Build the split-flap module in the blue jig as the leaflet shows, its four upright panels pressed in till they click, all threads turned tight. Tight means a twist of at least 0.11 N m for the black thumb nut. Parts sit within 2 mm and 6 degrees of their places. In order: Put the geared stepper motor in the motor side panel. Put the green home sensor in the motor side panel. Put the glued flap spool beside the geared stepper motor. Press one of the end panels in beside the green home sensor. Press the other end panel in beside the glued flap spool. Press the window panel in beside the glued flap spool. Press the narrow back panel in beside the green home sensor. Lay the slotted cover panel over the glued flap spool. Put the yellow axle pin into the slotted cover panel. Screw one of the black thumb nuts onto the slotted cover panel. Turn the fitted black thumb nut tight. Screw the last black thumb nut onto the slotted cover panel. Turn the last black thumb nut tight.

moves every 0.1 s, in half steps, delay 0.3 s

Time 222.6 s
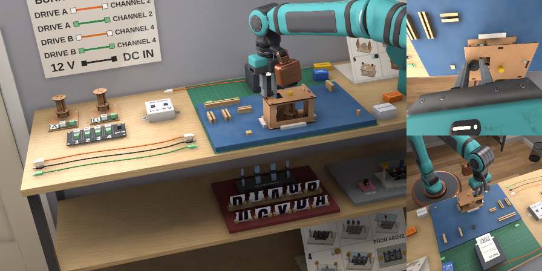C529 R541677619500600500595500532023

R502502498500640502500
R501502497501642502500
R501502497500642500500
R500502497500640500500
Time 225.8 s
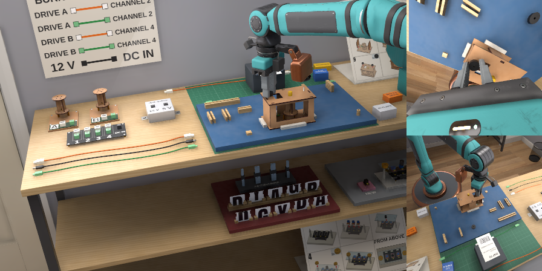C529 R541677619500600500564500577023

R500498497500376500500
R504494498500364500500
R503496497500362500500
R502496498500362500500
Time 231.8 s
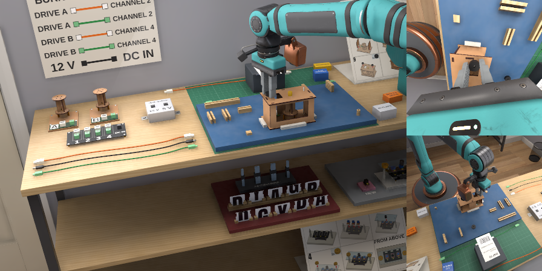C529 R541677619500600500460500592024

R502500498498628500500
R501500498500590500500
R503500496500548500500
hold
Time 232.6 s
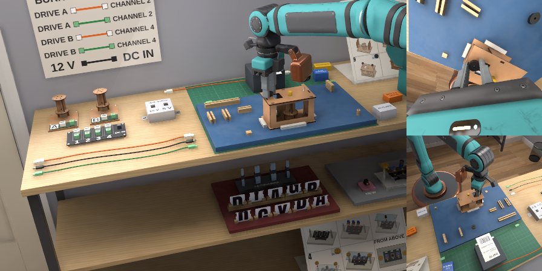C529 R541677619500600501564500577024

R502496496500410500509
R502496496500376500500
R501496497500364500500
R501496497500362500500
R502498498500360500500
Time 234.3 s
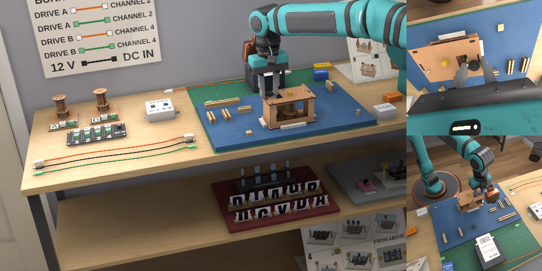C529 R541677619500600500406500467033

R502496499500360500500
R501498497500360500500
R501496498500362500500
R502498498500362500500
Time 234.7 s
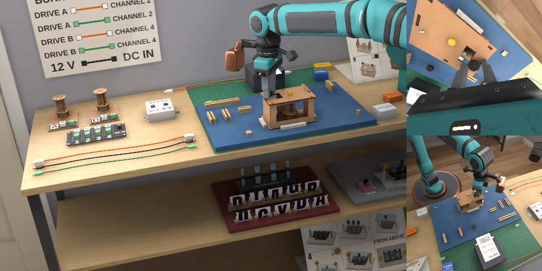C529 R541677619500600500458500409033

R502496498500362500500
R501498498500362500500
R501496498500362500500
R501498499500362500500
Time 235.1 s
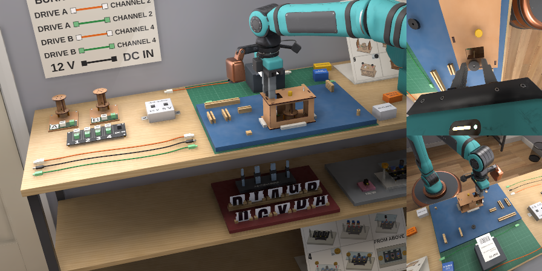C529 R541677619500600501537501407033

R502498499500360500500
R501498497499360498500
R502496498500382498500
R502496498500424498500
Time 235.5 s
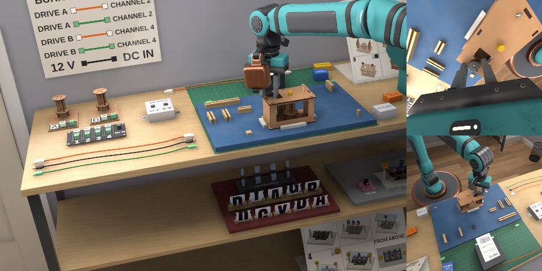C529 R541677619499600500593501462033

R502496498500464500467
hold
R501498496
hold
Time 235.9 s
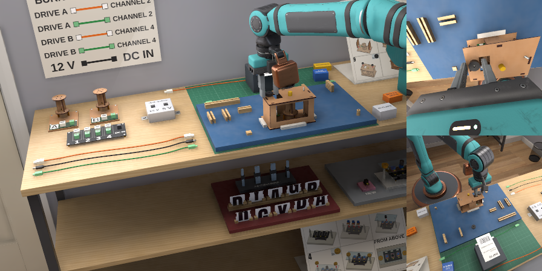C529 R541677619500600500595500530033

R501498496500522500500
R501500498500564500500
R501502498500604500500
R500502498500628500500
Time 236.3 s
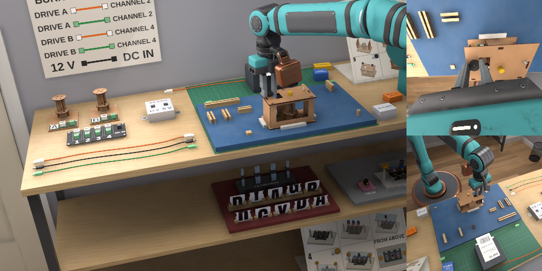C529 R541677619500600500594500535022

R502502498500638500500
R502502498500640500500
R501502497500642500500
R501502497500642500500
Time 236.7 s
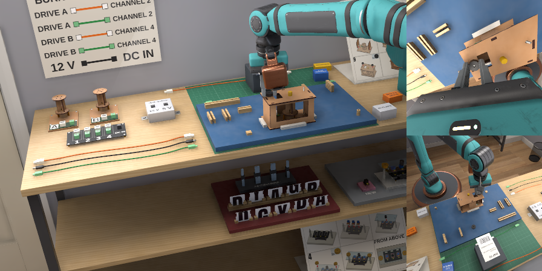C529 R541677619500600500599500488022

R501502499500640500500
R502502497500640500500
R502502496500640500500
R503502497500642500500
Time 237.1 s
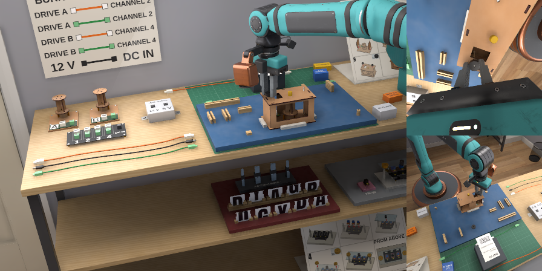C529 R541677619500600500559500419022

R502502498500642502500
R502502498500642502500
R501502497500640500500
R502502496500640500500
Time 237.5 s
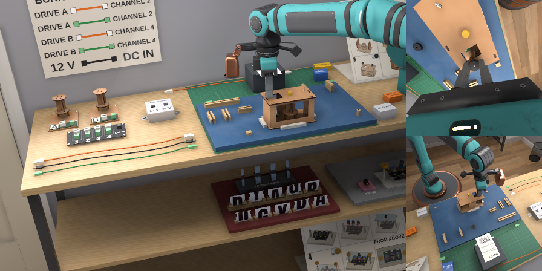C529 R541677619500600500482500402022

R503502497500640500500
R502502497500642500500
R501502496500642500500
R501502496500642500500
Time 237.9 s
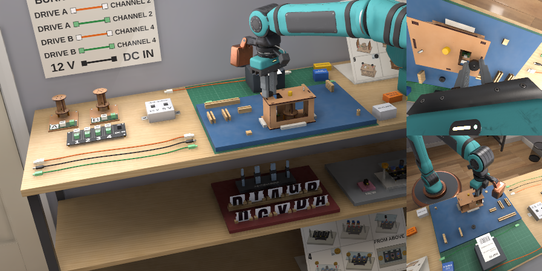C529 R541677619500600500416500445022

R502502496500640500500
R501502498500640500500
R501502497500640500500
R500502497500642500500
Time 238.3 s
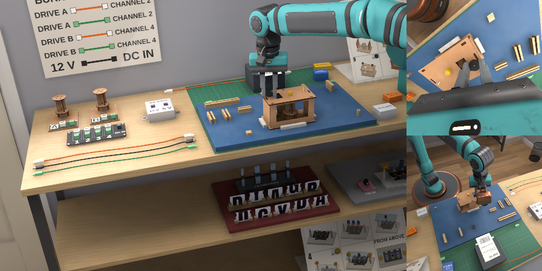C529 R541677619500600500403500524022

R500502497500642500500
R502502497499642502500
R501502498499640502500
R502502498500638502500
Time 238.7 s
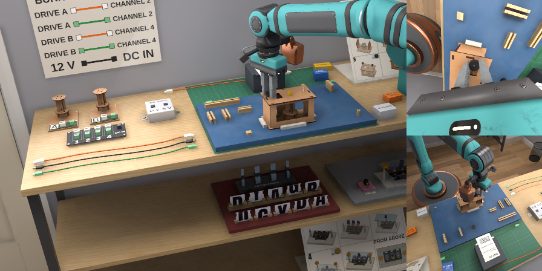C529 R541677619500600500450500587022

R502502498500628500500
R501500498500590500500
R501500497500548500500
hold
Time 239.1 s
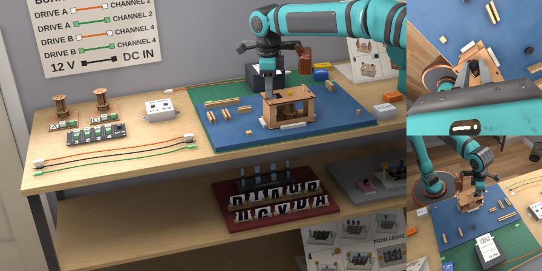C529 R541677619500600500529500596022

hold
hold
hold
R502500499500456500511
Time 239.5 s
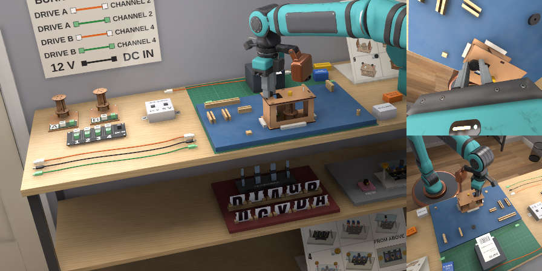C529 R541677619500600501563499578022

R502498499500412500500
R502498499500376500500
R501494497500364500500
R501496497500362500500
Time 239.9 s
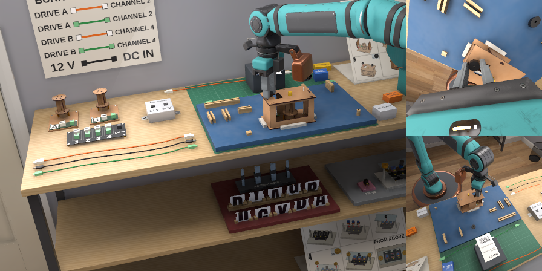C529 R541677619500600500554500584033

R502496496500362500500
R502498496502362500500
R503496497502360501500
R501496498502360501500
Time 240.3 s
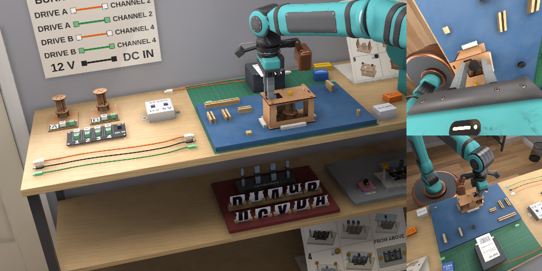C529 R541677619500600500480500598033

R501496498500362500500
R502498499500362500500
R501498497502362499500
R501498498502362501500
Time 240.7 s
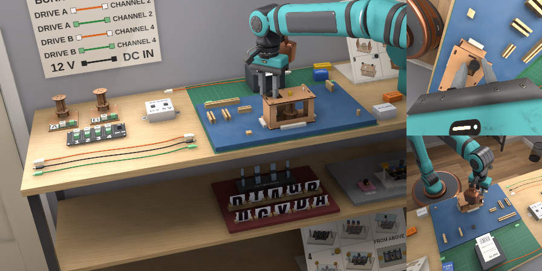C529 R541677619500600500415500553033

R502496498500362502500
R502496498500362500500
R503496499500360500500
R502498497500360500500
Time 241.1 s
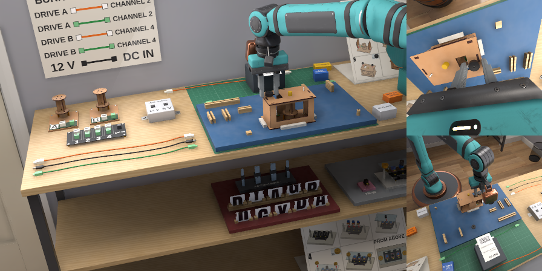C529 R541677619500600500403500476033

R503498497500362500500
R500498497500362500500
R501496497500362500500
R502496498500362500500
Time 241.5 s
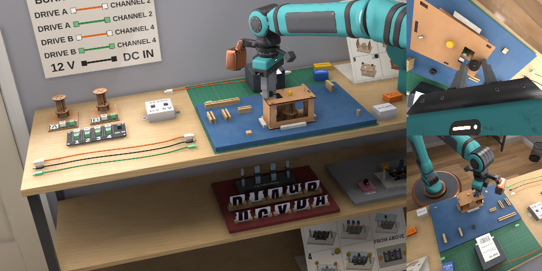C529 R541677619500600500450500413033

R502496498500362500500
R502498498500362500500
R501498498500362500500
R501498498500360500500
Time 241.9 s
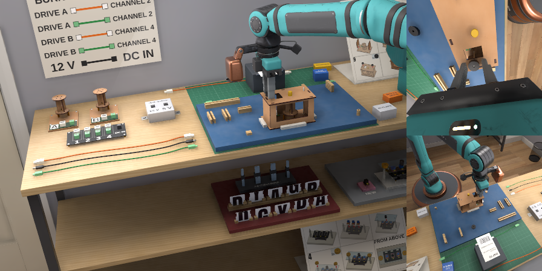C529 R541677619500600501528500404033

R501496499500360500500
R502496499500362500500
R502496499499362498500
R502498498500382498500
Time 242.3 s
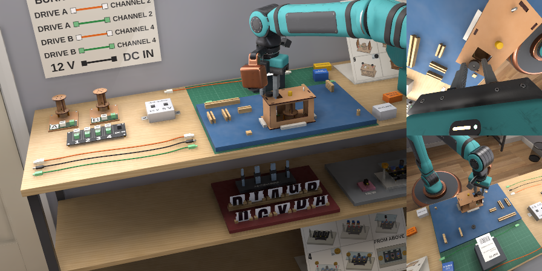C529 R541677619500600501589501454033

R500498498500424498500
R500498498500464500467
hold
hold
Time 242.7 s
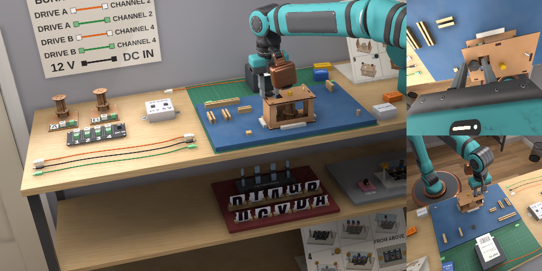C529 R541677619500600500597500526033

hold
R503498497500522500500
R503500497500564500500
R503500497500604500500
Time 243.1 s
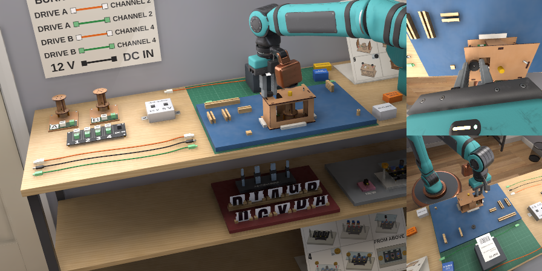C529 R541677619500600500594500535023

R501500496500628500500
R502500498500638500500
R502500498500640500500
R501500497500640500500
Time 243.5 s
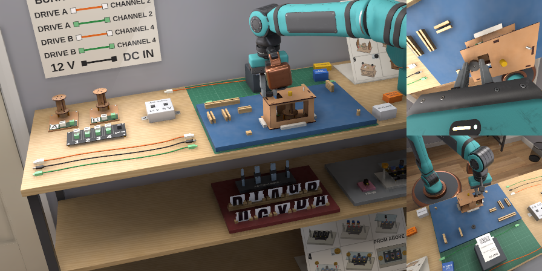C529 R541677619500600500600500498023

R501500497500640500500
R500500497500642500500
R502500497500642500500
R502500496500642500500
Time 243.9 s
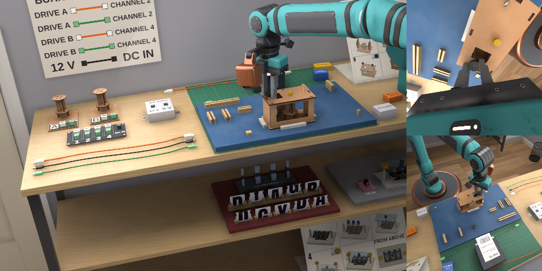C529 R541677619500600500568500426023

R500500498500640502500
R502500498500640502500
R502500498500640500500
R501500497500642500500
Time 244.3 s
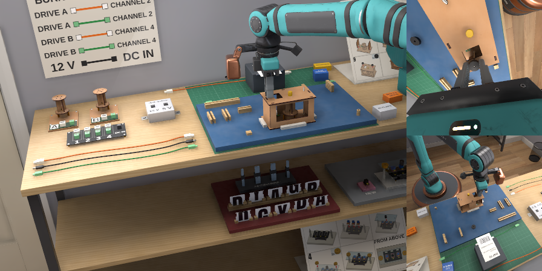C529 R541677619500600500493500400023

R501500497500642500500
R503500497500642500500
R502500497500642500500
R501500496500642500500
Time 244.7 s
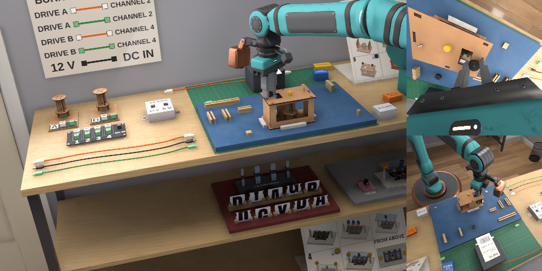C529 R541677619500600500423500437023

R502500498500640500500
R502500498500634500500
R501500498500622500500
R501500497500612500500
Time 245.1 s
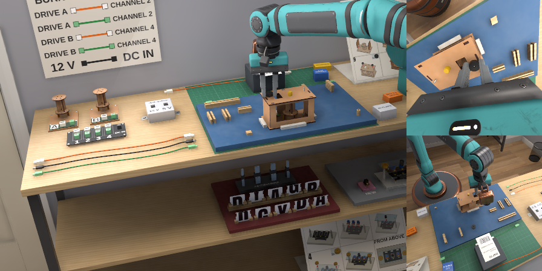C529 R541677619499600500401499513022

R501500497500606500500
R503500497499588499500
R502500497498562499500
R502500497498536499500
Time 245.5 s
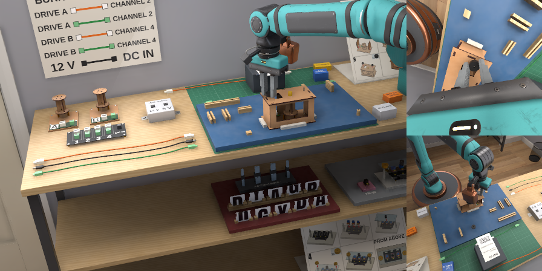C529 R541677619500600501433499574022

hold
hold
hold
R501500496500502500500
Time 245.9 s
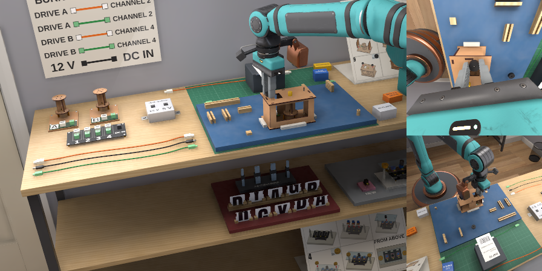C529 R541677619500600500461500592022

hold
hold
R503498497500500500514
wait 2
R501496498
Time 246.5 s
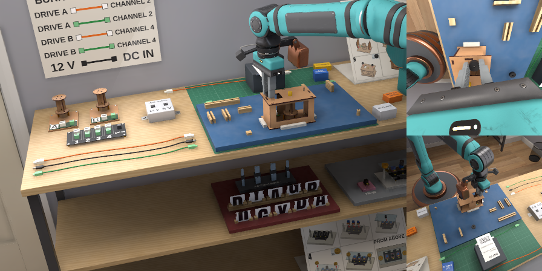C529 R541677619500600500463500593022

hold
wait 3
R503480499500496500500
R505466504500490500500
R510462517500466500500
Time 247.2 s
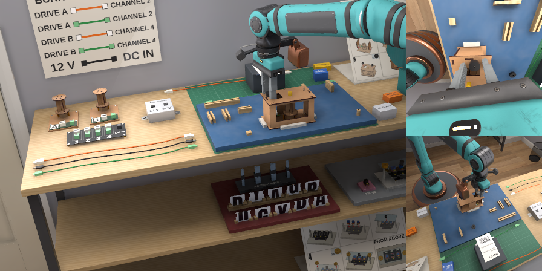C529 R541677619500600500463500593036

R515468530500440500508
R522480546500414500500
R525486555500398500500
R527490560500388500500
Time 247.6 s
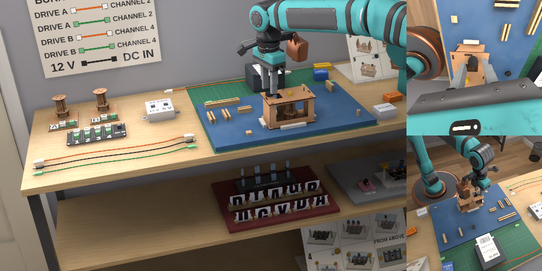C529 R542673621500600500453500588036

R527492562501386501500
R529494562501384502500
R529498561503384501500
R528498563502384500500
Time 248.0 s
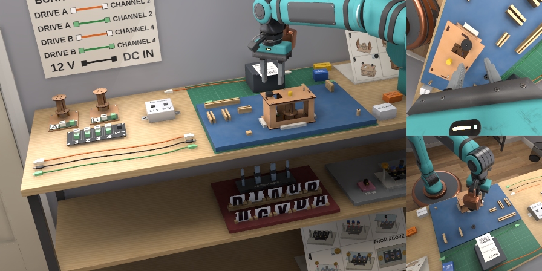C529 R546671630500600500412500548044

R529502562502384500500
R528506563500384500500
R529512562500384500500
R529522562500384500500
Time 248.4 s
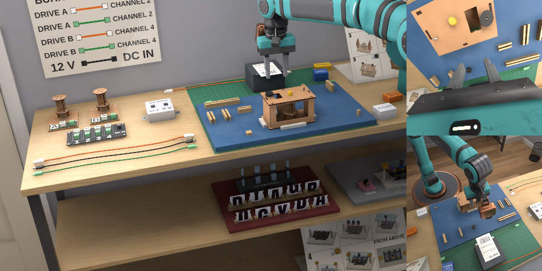C529 R550671641500600500402500483044

R527536560502386501500
R527556556501396501500
R523572548501410502500
R516578535500434500500
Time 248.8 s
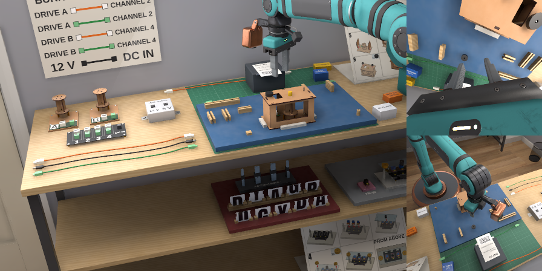C529 R555674652500600500434500425044

R512576521502458499500
R506560509
R504540501502492500500
R502522498
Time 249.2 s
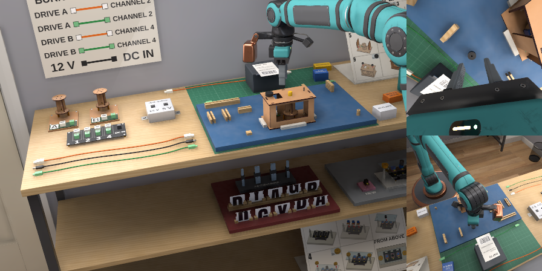C529 R558686660500600500477500403044

hold
hold
hold
hold
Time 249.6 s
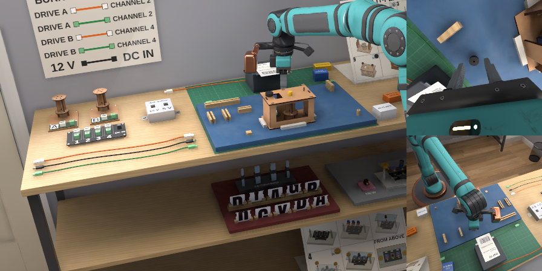C529 R558693660500600500483500401044

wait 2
R502510500
R500522500
R500530500
R502528498
R502518498
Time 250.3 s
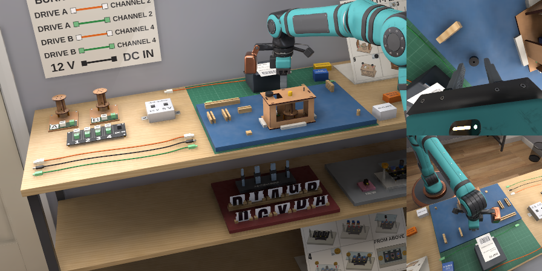C529 R558694660500600501483501401044

hold
hold
hold
R502496498500500500460
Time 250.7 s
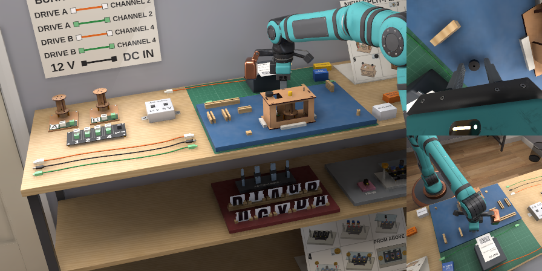C529 R558699661500600500483500401044

R502496498500500500460
R502496498500500500460
R502496498500500500475
hold
hold
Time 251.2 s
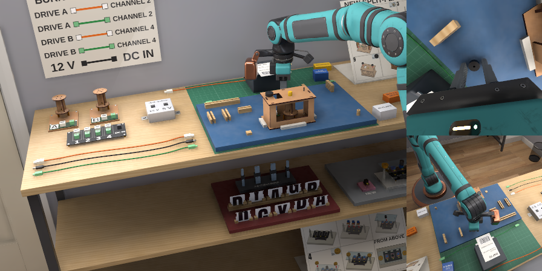C529 R558699661500600500483500401024

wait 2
R502484498
R502470498
R502446498
R503428493500498500500
R504404487500494500500
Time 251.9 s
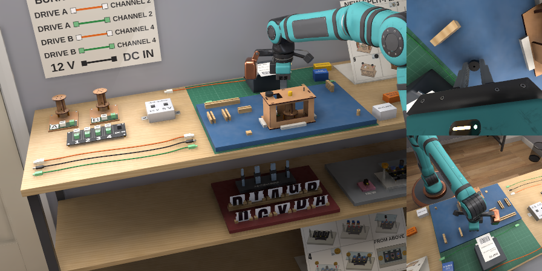C529 R558698660500600500483500401024

R508388474500490500500
R515378453500478500500
R522384428500466500500
R531412398500452500500
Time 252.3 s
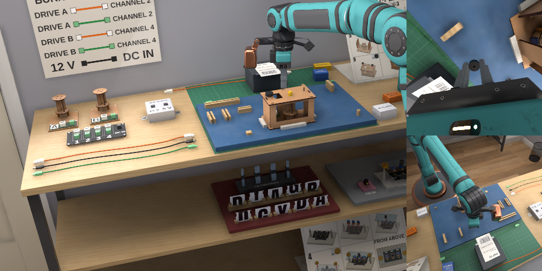C529 R559686660500600500485500401024

R535444376500442500500
R538474371498440500500
R535494379498444500500
R530512402498454500500
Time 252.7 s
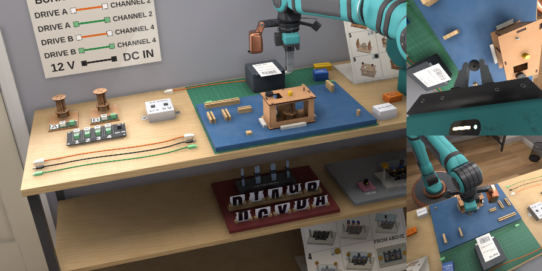C529 R562669647500600501506501400024

R522524423498464499500
R515530452500478500500
R508526475
R504516491
